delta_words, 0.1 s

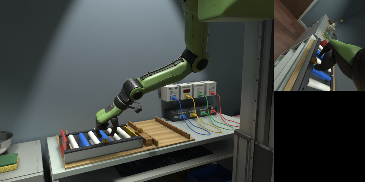R -134 337 887, -11 93 35, -95 0 -31, 19, tips 15 23 125, 15 71 125, 7 43 75, -10 41 66. Base. Camera 437, 0 18 98, 100 3 0

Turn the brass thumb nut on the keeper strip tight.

R open 27t500479502i503522502m498514535r500500500 B500500500
